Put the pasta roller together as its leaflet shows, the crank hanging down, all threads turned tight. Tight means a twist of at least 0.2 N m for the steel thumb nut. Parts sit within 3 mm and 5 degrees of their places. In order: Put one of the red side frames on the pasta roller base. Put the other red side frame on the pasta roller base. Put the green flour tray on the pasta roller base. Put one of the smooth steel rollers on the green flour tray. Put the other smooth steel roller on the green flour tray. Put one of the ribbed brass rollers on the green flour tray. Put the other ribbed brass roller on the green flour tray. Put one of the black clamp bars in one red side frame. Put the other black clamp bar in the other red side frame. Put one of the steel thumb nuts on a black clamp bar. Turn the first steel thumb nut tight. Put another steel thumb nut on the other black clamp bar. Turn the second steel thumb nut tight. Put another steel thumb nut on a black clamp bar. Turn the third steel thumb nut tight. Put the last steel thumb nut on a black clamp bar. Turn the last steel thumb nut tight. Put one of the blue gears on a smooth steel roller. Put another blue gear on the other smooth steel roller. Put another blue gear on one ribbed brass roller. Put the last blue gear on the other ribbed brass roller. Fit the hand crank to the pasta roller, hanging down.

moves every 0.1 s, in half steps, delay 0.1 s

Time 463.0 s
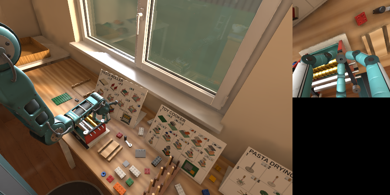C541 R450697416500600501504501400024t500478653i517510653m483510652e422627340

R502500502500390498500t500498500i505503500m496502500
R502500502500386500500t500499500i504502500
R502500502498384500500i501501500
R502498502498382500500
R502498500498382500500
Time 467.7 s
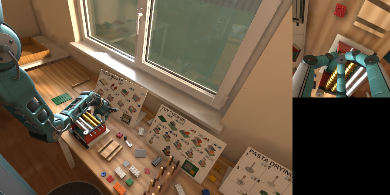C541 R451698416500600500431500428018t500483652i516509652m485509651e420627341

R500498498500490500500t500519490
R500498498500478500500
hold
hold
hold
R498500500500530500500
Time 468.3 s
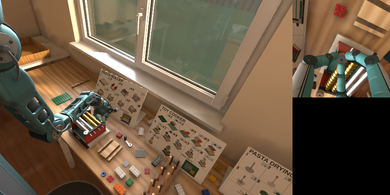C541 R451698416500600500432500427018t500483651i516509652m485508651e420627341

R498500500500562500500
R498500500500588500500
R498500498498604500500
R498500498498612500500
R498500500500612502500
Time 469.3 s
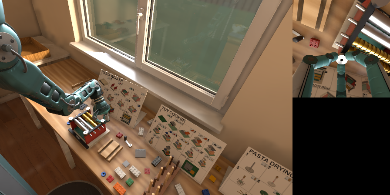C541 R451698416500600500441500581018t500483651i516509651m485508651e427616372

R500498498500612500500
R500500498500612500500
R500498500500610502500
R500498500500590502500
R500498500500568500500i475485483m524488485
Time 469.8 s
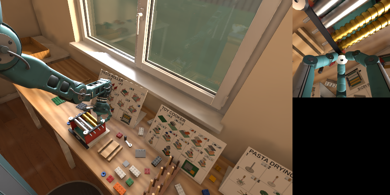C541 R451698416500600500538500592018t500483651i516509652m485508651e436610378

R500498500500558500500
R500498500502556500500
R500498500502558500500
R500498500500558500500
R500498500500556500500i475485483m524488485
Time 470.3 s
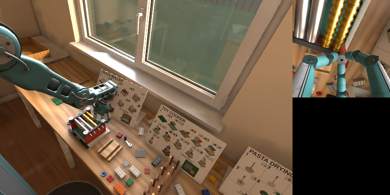C541 R451698416500600500581500558018t500483651i516509652m485508651e438613372

R500498500500556500500i475485483m524488485
R500498500500558500500i475485483m524488485
R500498500502556500500i475485483m523488485
R500498500502542500500i475485483m523488485
R500498500500528500500i475485483m523488485
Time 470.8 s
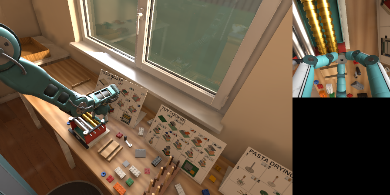C541 R450698416500600500599500515018t500483651i516509652m485508651e437617365

R500500500500496500500i475485483m523488485
Ri475485483m523488485
Ri475485483m523488485
Ri475485483m523489485
Ri475485483m524489485
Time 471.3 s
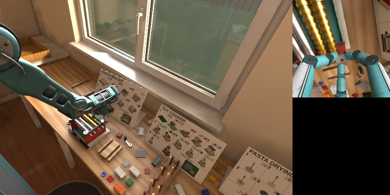C541 R450698416500600500599500510018t500484651i516509652m486508651e437618364

Rt501521488i471482479m527486482
R500500500500508500500t501524485i468481475m530485478
R500500500500518500500i467480474m531485478
R500498500500522500500t501524485i467480474m531485478
R500498500500520500500t501524485i468480475m531485478
R500498500500514500500t501524485i468480474m531485478
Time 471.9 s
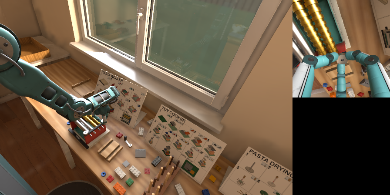C541 R450698416500600500600500497017t500484651i516509652m486508651e436619362

Rt501524485i467480474m531485478
Rt501524485i467480474m531485478
Rt501524485i467480474m531485478
Rt501524485i467480474m531485478
Rt501524485i467480474m531485478
R502498502t501524485i467480474m531486478
Rt501524486i467480474m531486478
Rt501524486i467480474m531486478
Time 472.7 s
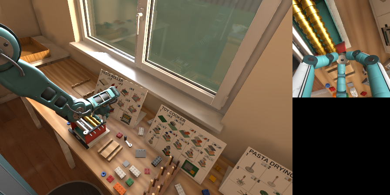C541 R450698416500600500600500495017t500484651i516509652m486508651e436619361

Rt501524485i467480474m531486478
Rt501524485i467480474m531486478
Rt501524486i467480474m531486478
Rt500513494i482489489m517492491
R502496502500504500500t500500499i499500500m501500500
Rt500499500i501500500m499500500
R500496500500504500500t500499500i501501500m499501500
R500490500500504500500t500499499m499500499
R500476500t500499499i502501499m499501499
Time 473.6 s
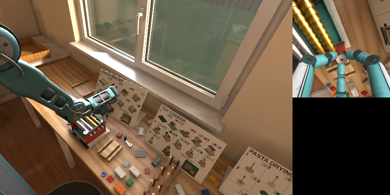C541 R450697416500600500600500493023t500481652i518511652m483510652e436619361

R502468492500494500500t500497499i503502500m498501499
R503470478500482500500t500496500m496502500
R508482465502474498500t500496501m496502501
R516496454505468497500t500497501
R532508450508460490500t500498501m498501501
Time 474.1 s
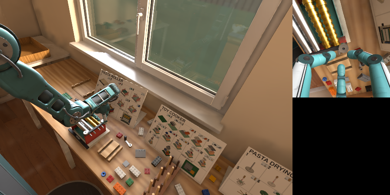C541 R453691410501600502599499511031t500476651i521512652m479512652e434622355

R551518446517452477500
R558526433516442473500t500499501
R555528416508432471500
R545530399499428477500
R529530386489428485500
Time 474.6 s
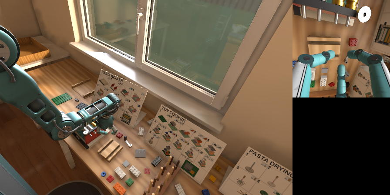C541 R467698390516597518576477560033t500475653i521512652m479512652e428626342

R511528377481434494500
R495526376477442503500
R482524385475454509500
R473522400477466513500
R475526417481472512500
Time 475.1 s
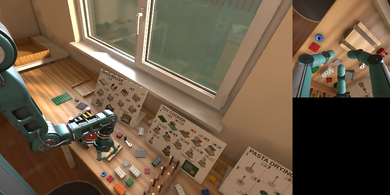C541 R466704361506600508541491591033t500475653i521512652m479512652e421627333

R488534436488472508500
R498540454493474505500
R500540471496480501500
R503530488498488500500
R501514496
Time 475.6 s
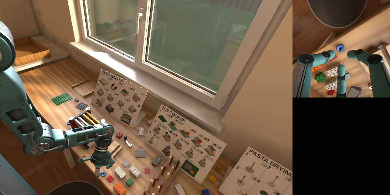C541 R463714347499600500519500598033t500475653i521512652m479512652e418628330

hold
hold
R500518500500500498500
R500538500
R502546500
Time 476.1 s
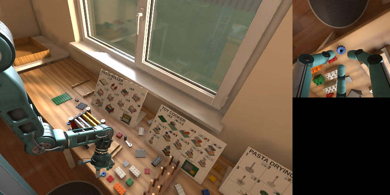C541 R463718346500600500519500598033t500475653i521512652m479512652e419628331

R502546500
R502536500
R500526500
R500514500
hold
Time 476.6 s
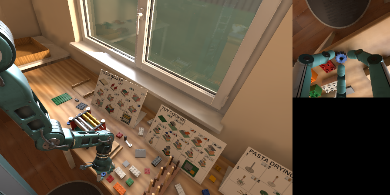C541 R463727346500600500519500598033t500475653i521512652m479512652e425627335

hold
Rt500503500i499499501m502499501
Rt500505500i497498500m504498500
Rt500505500i496498500
Rt500505500i495497500m505497500
Rt500505500m505497500
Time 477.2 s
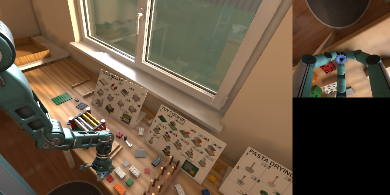C541 R464727346500600500519500598024t500480653i518510652m482510653e425627335

Rt500505500i496498500
Rt500502499i498499499m502499499
Rt500505497i493496496m507496496
Rt500509495i488493493m512493493
Rt500511494i486492492m514492492
R500496500t500511495
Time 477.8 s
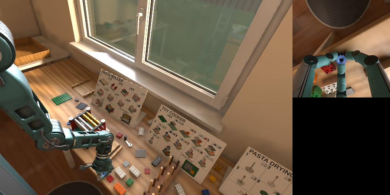C541 R463727346500600500519500598019t500483652i516509652m485509652e425627335

R500484500
R498472502504500501500
R496456509518492504500i488493494
R492440519531484507500
R486424528544476512500
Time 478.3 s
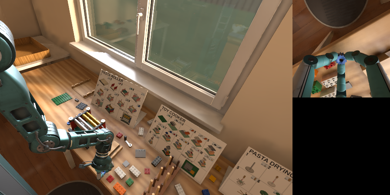C541 R463719348498600509515492599018t500483652i515509652m485509652e416628329

R481412539554470514500
R479404547561466513500
R481400551564466516500
R480400555566466517500
R480402555566464517500
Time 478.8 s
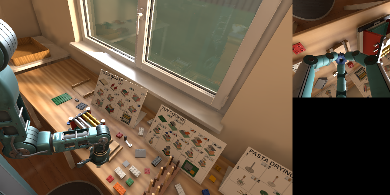C541 R457694361476581554493443582018t500483652i515509652m485509652e407627327

R480404555566464517500
R480408555566466517500
R480412553564466516500
R483422548558468515500
R487438540548474513500
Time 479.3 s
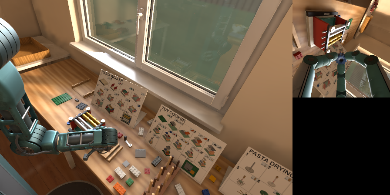C541 R451670375448539576485408537018t500483652i515509652m485509652e413627329

R489454530539480511500
R494472519527486508500
R498486510517492506500
hold
R500500500502500500500
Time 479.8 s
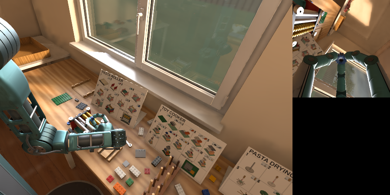C541 R448658382432509573490401504018t500483652i515509652m485509652e420628330

hold
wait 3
R498502500
hold
hold
hold
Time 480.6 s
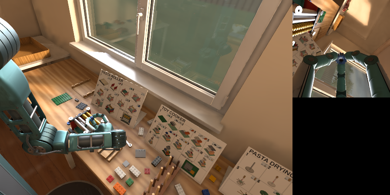C541 R448658382432509573490401503018t500483652i515509652m485509652e420628330

R500504502
R500512500e502510500
R500522500t500511495i488492494m512492494e502524500
R500532500i488492494m512492494e502536500
R500542500i488492494m512492494e502540500
R500552500i488492494m512492494e502540500
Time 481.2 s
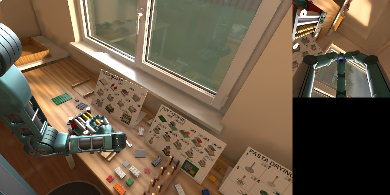C541 R447664382432509573490401503018t500483652i515509652m485509652e420634330

R500548500i488492494m512492493e502540500
R500542500i488492494m512492493e502540500
R500538500i488492494m512492493e502540500
R500536500i488491494m512492494e500540500
R500538500i488491494m512492494e500540500
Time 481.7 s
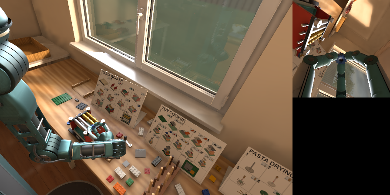C541 R448675382432508573490401503018t500483652i515509652m485509652e420643330

R500538500i488491494m512492494e500540500
R500540500i488491493m512492493e502540500
R500540500i488491493m512492493e502540500
R500540500i488491493m512492493e502540500
R500540500i489491493m512492493e500540500
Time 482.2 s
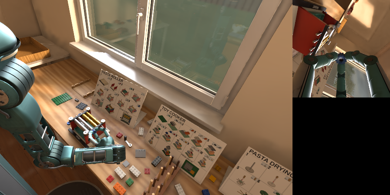C541 R448686382432508573490401503018t500483652i515509652m485509652e420654330

R500538500i489491493m512492493e500540500
R500538500i489491493m512492493e500540500
R500540500i489491494m512492494e500540500
R500540500i489491494m512492494e500540500
R500534500i489491494m512492494e500540500
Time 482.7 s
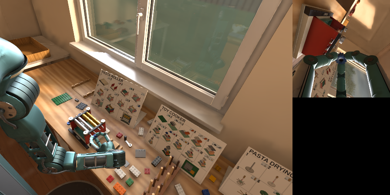C541 R448698382432509573490401503018t500483652i515509652m485509652e420667330

R500526500i489491493m512491493e498540500
R500514500i489491493m512491493e500524500
Ri489491493m512491493
Ri489491494m512491493
Ri489491494m512491493
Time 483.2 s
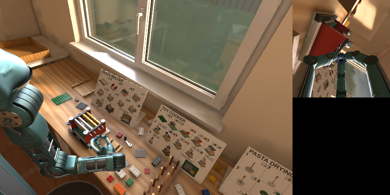C541 R448702382432509573490401503018t500483652i515509652m485509652e420672330

Ri489491494m512491493
Ri489491494m512491493
Ri489491493m512491493
R500502502500498502500i489491493m512491493
R501504506499496504500i489491493m512491493
R503506513499496506500i489491494m512491493
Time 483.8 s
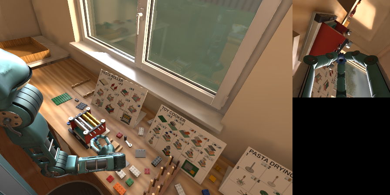C541 R448703382432508573491400503018t500483652i515509652m485509652e421672330

R506508520498494508500i489491494m512491493
R507510524498492510500i489491494m512491493
R506512528498492510500i489491494m512491493
R504512528500492510500i489491494m512491493
R503510525500492508500i489490494m512491493
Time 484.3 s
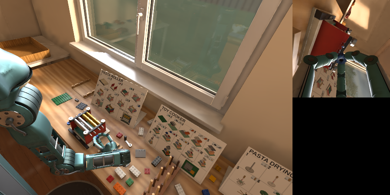C541 R449705388427503568499400504018t500483652i515509652m485509652e428671332

R502508519499494506500i489490494m511491493
R499506512497496503500i489490494m511491493
R498504508497498503500i489490493m511491493
Ri489490493m511491493
R500500502i489490494m511491494
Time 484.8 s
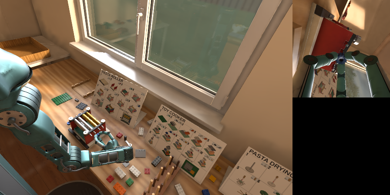C541 R449707392423500564504400505018t500483652i515509652m485509652e434670335

Ri489490494m511491494
Ri489490494m511491494
Ri489490493m511491493
R498500500i489490493m511491493
R495498503i489490493m511491493
R493498505i489490494m511491494
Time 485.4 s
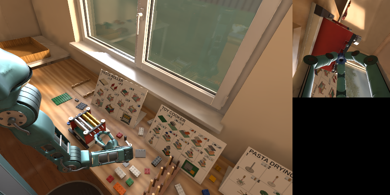C541 R448706393424500564504400505018t500483652i515509652m485509652e433670335

R492498507500498500500i489490494m511491494
R492500507i489490494m511491494
R494500507i489490493m511491493
R495500505i489490493m511491493
R497500503i489490493m511491493
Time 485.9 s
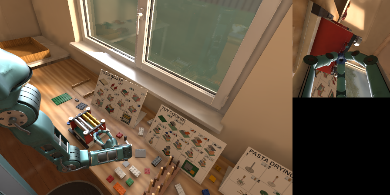C541 R447706394423500564504400505018t500483652i515509652m485509652e432670336

R497500503i489490493m511491494
R498498502i489490493m511491494
Ri490490493m511491494
R496498499i490490494m511491494
R496500499i490490494m511491494
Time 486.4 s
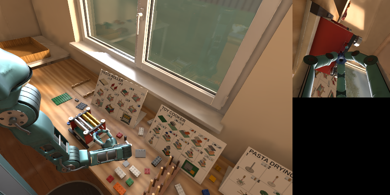C541 R446706395423500564504400505018t500483652i515509652m485509652e432671335

Ri490490494m511491494
R498502502i490490494m511491494
R499502504i490490494m511491494
Ri490490494m511491494
R502500502t500512495i490490494m511491494
